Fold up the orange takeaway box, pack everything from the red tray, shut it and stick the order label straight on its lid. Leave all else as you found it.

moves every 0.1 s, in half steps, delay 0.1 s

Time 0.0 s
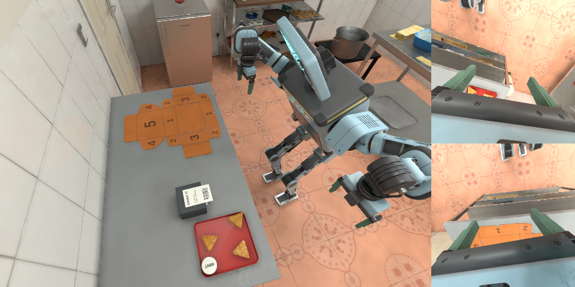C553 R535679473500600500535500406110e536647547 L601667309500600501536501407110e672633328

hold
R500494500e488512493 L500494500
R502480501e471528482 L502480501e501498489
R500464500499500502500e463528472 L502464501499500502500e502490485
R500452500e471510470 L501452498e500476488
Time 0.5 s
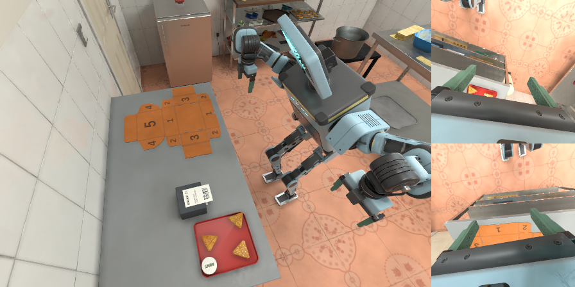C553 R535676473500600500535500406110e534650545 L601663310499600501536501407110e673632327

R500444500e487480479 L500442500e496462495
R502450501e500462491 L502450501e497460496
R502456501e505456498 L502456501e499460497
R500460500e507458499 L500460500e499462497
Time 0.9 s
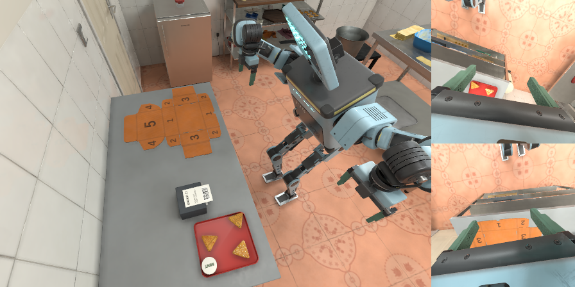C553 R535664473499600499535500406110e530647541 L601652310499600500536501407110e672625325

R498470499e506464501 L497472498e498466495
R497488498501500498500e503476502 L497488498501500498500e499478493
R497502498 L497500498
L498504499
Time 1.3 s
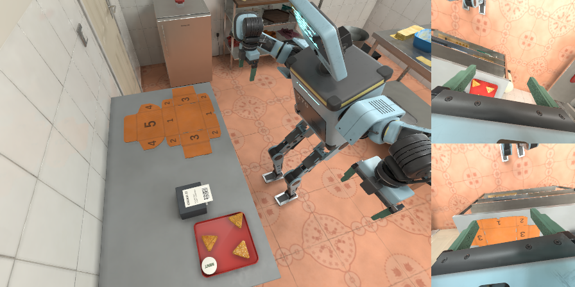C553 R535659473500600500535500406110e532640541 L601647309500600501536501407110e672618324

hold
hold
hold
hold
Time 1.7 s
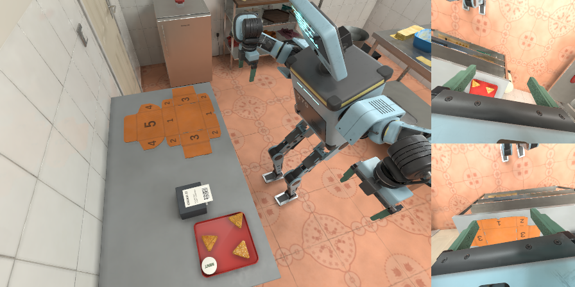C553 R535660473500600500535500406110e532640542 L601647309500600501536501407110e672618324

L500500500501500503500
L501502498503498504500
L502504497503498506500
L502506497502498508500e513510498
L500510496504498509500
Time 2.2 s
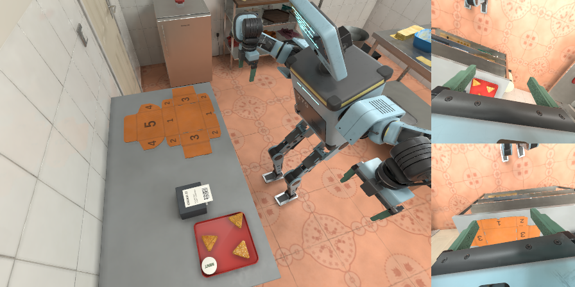C553 R535660473500600500535500406110e532640542 L601648309497600502537503407110e673620323

L499510497507498513500e518518496
L497512496507498516500e521522496
L497514496509496517500e522526494
L495516497511496518500e521532491
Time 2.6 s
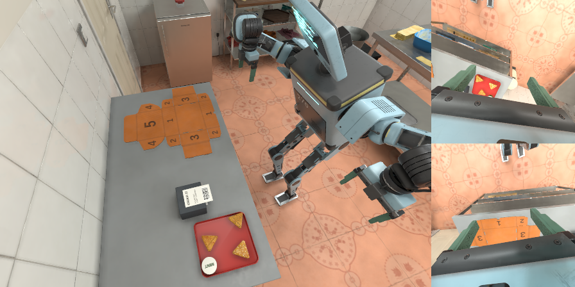C553 R535660473500600500535500406110e532640541 L601650308488599506538510408110e677624323

L490520497513496518500e519536490
L488524498513496518500e517544486
L487528499515494518500e513552485
L481532501518494517500e509556484
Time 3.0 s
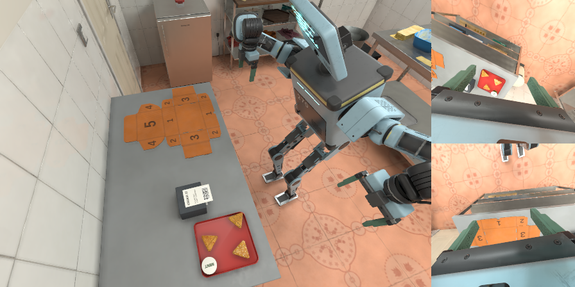C553 R535660473500600500535500406110e532640542 L599654308474596514538524411110e681632320

L474534506520494518500
L465532513520496518500
L459530520520498518500e487556482
L450526527520500518500e481562480
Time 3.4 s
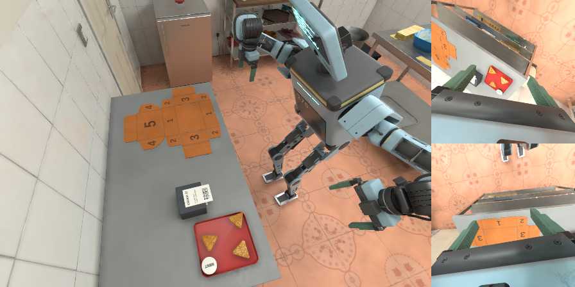C553 R535660473500600500535500406110e532640541 L593661309461588526537541417110e682644317

L442522534522502519500e472558480
R500500500 L437520543522504514500e462552481
L434520552522506510500e451548482
L430526559523506504500e440548480
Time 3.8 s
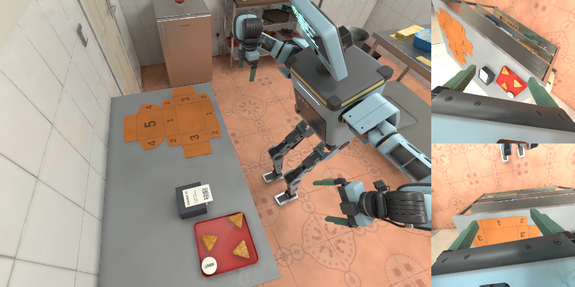C553 R535660473500600500535500406110e532640542 L581667316451577540530558424110e676656312

L428530567523506497500e429540483
L427528578519508490500e418530486
L430524584515508485500e414520491
L433518591511510485500e406508496
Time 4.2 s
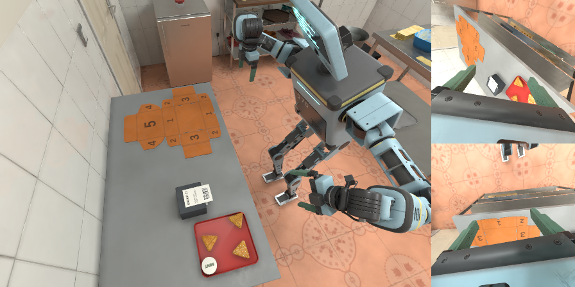C553 R535660473500600500535500406110e532640542 L566673330455571554528569433110e660665309

L437514596506512485500e406494500
L444510597502510485500e408484506
L451508596495510484500e412476510
L460506592493508484500e419468514
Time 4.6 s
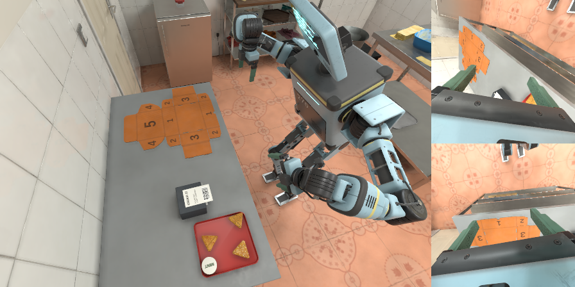C553 R535660473500600500535500406110e532640541 L552676351468572561531569435110e640665309

L466506586488508484500e423462519
L472506578485506485500e430452523
L479508571482504488500e437446527
L484510562479502488500e442448530
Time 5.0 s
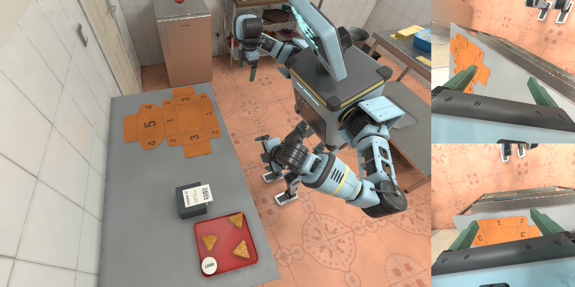C553 R535659473500600500535500406110e531640541 L544678370481581556535559427110e623656313

L487508552478502490500e448446531
Re500500500 L488510542478500490500e456444533
L490508534477498492500e464448532
L493508526478496494500e471450532
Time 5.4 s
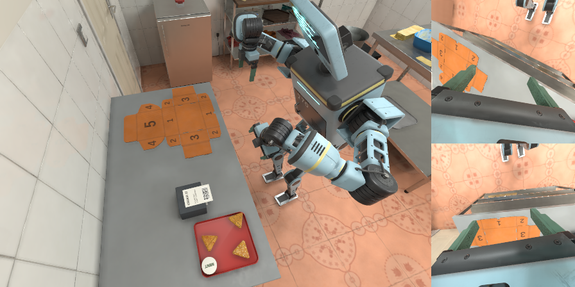C553 R535659473500600500535500406110e532640542 L541680381489590542539543419110e612644320

L494506519480496495500e479452529
L495504513480496498500e482456529
L497504510482496499500e485462526
L497504505485496498500e490468522
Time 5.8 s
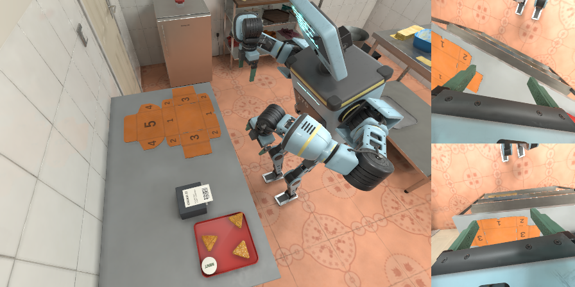C553 R535659473500600500535500406110e532640541 L539681386491596527543528414110e606634326

L497504501488496498500
L497502501489496499500e493478517
hold
L499500502497498501500
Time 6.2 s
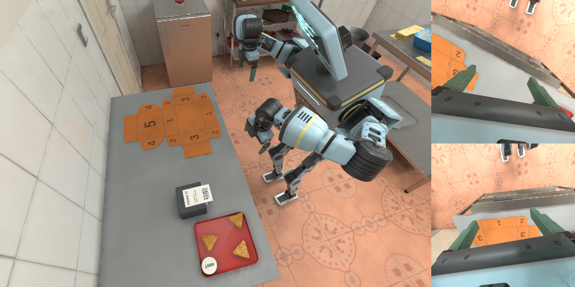C553 R535659473500600500535500406110e532640541 L538682386492598517546519413110e604628331

L500500500
hold
hold
L500500500
R508500493497500496500
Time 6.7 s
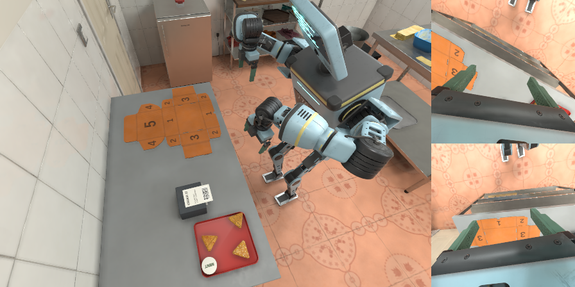C553 R535659473500600500535500406110e532640541 L538682387492598516547518413110e604627331

R549498461484506475500e507482504 L500500500498502499500
R593494428468514450500e512474507
R610476417466522438500e501494498
R609460419470526431500e487520486
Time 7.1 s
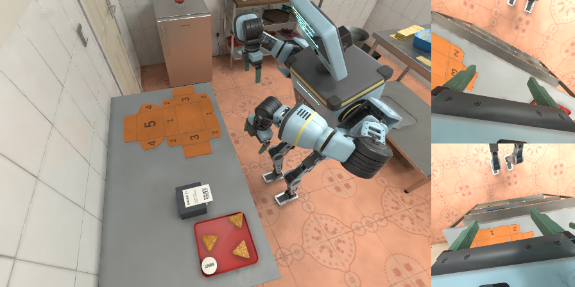C553 R545659465517598488529483406110e533637542 L538682387492599515546517413110e603627332

R599444425474530428500
R586434432480532429500
R572426437487534429500
R557420440492534429500
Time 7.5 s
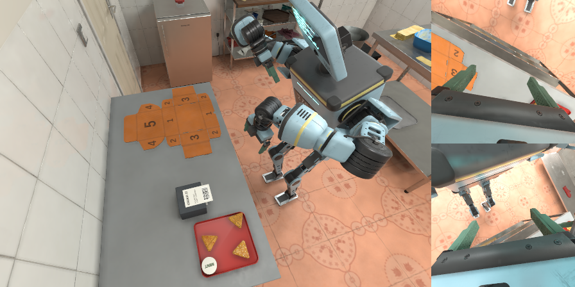C553 R567648449557574463493459409110e530641539 L538682387492599515546517413110e603628332

R540414440494536428500e494514494
R523414442496536429500e498506499
R506416444502536428500
R493422448505536430500
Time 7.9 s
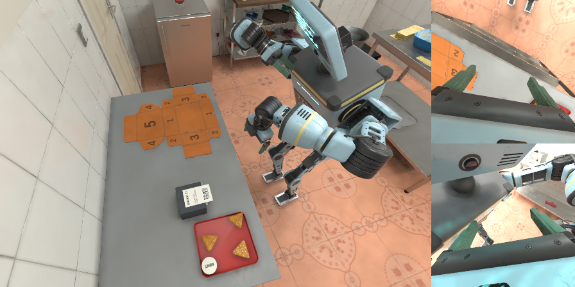C553 R576630436574537443451471418110e529643537 L538682387492599515546517413110e603627332

R477428451507536430500
R466434451509534431500
R453446453511534431500
R443456454513534432500
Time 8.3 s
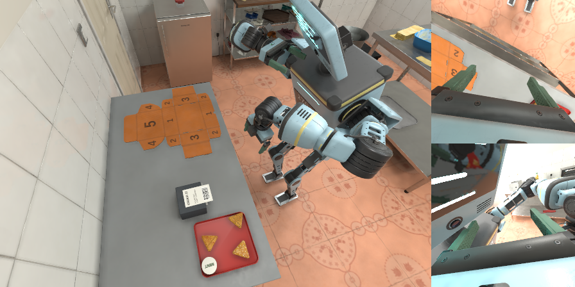C553 R572614425567503426426509434110e529644536 L538682387492599515546517413110e603627332

R432466457516536431500e511476513
R425478462517536434500e515468515
R420490467518536435500e515466513
R416504469518536435500e516464512
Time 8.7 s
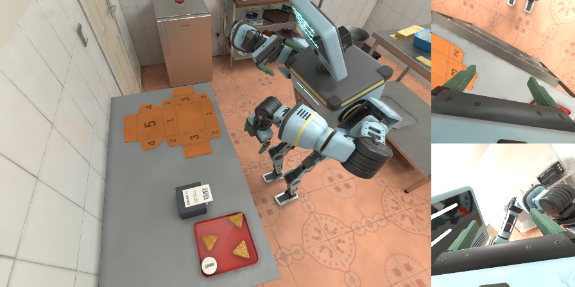C553 R558607416542484410428554457110e530640538 L538682387492599515546517413110e603627332

R415518475520536436500
R417530481520536436500
R417540488522536437500
R421554494524536438500
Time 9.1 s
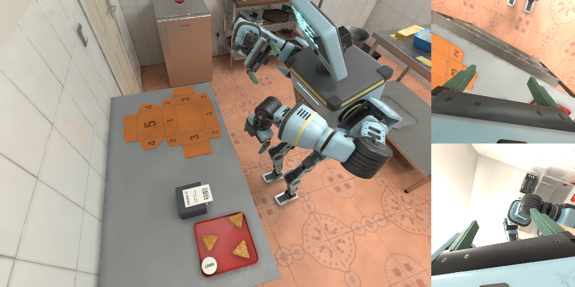C553 R540610410509486401456588483110e534631541 L538682387492599515546517413110e603627332

R425564504525538439500
R432574510525538439500
R442580518526538441500e541438493
R449586526527538444500e533450491
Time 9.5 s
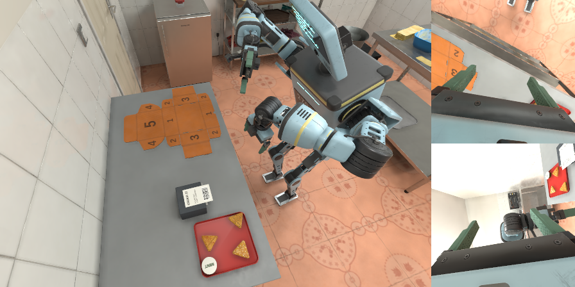C553 R524624410480507402500600507110e542618541 L538682387492599515546517413110e603627332

R458590534529538445500e523466492
R468594541530538443500e506490494
R481602551532540442500e484520500 L500502500
R494604561534540443500e469544503
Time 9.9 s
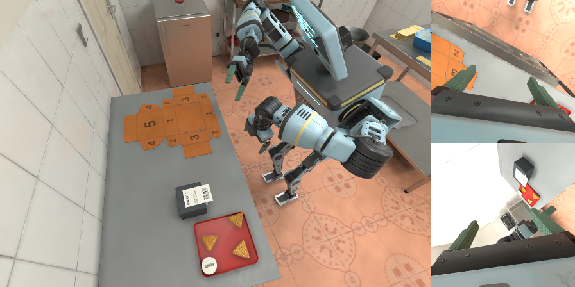C553 R514643417463539415545587520110e546612540 L539682387492599515546517413110e603628332

R507600570537540445500e464552503
R516596578541542447500e465554501
R528586585542542450500e469552499
R540580593544542449500e479538497
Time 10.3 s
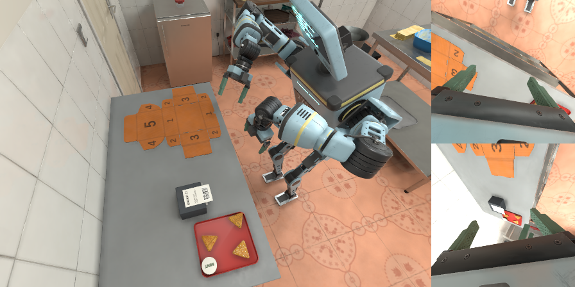C553 R515664432464574442581555520110e539622541 L538682387492599515546517413110e604627332

R549564601548540451500
R557552603549538457500
R552534584542532466500
R537518557532522476500
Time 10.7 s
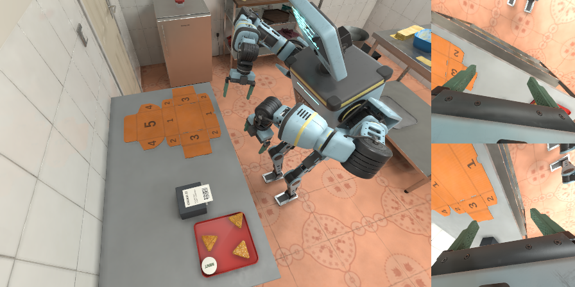C553 R525679453484597481598518505110e537626541 L538682387492599515546517413110e604628332

R519508531518512487500
hold
R501500503
hold
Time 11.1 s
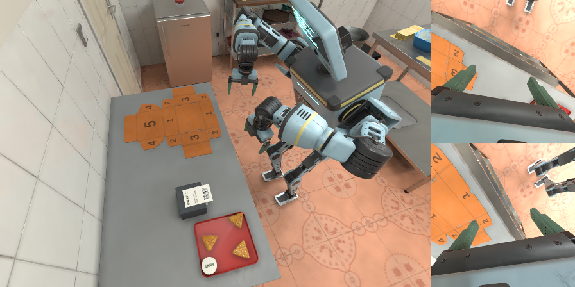C553 R530682461494600497600506497110e537626541 L538682387492599515546517413110e604628332

hold
B504497497
B512491491
B522484483
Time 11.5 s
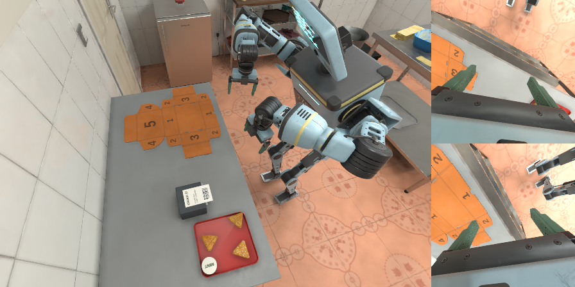C553 R530682462493600497600507496110e537626541 L538682387492599515546517413110e603628332

R492504502 B531477475
B538471470
B543468466
B546466464
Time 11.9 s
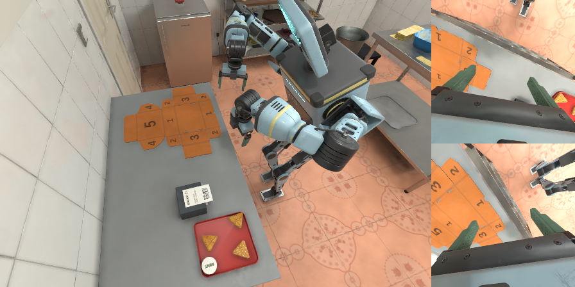C553 R516682474493600498599507489110e528626552 L519682399493599516540517410110e580628339

B545466464
B543466465
B539470469
B533476474
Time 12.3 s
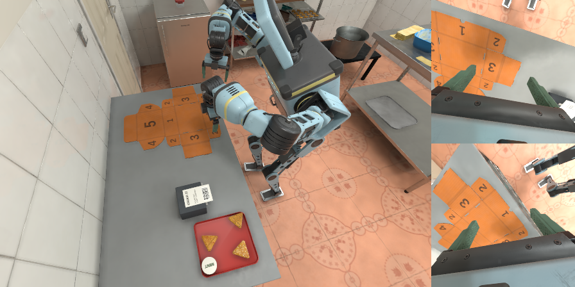C553 R494682495493600498598506479110e516626572 L489682420495599516530517406110e544628354

B525482480
B515489488
hold
hold
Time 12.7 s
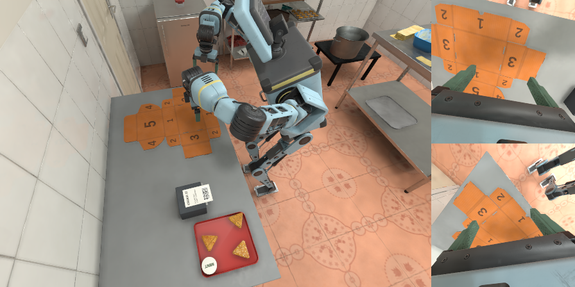C553 R483682508493600498596506473110e510626583 L473682434496599516524517404110e524628365

hold
hold
hold
hold
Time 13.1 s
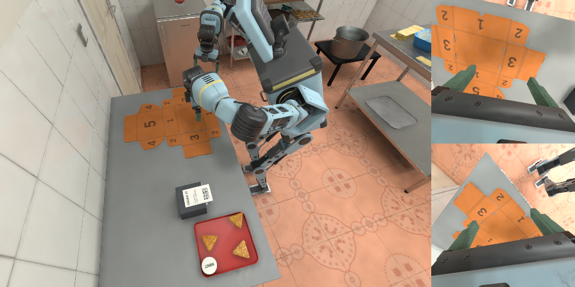C553 R484682508493600499596507473110e510626583 L475682433496599516524517404110e524628364

hold
hold
hold
hold
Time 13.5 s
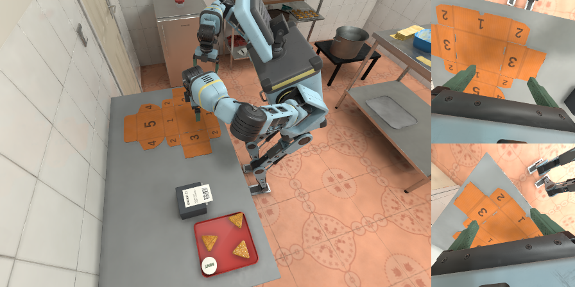C553 R484682508493600499596506473110e510626583 L474682433496599516524517404110e524628364

R503536474500486500460 L477534528504500500460
R506572444502472501460 L457566556510500503460
R505588434503466499460e449522439 L448582565512500502460
R505586434503464499472e452522434 L448580565512500502460
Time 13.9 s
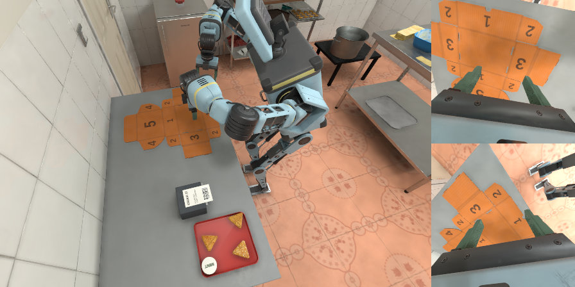C553 R485692501493600499599507486080e505628579 L468691441495598521523521405081e519632368

R508586436502464501500e453532432 L450580568511500504460
R509586434502466501500e455536429 L450578568511500504460
R507586435502466501500e459540426 L448578567514500503460
R506580439502468501500e466540430 L450574561511500504470
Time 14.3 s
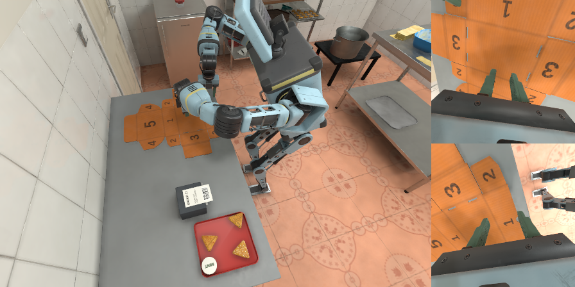C553 R487711486494600499599507512060e495634564 L457708455494596529523529407023e509642379

R504548463500480500500e482522458 L469546540507500504500
R502516488e494508485 L489516515
R501498498
hold
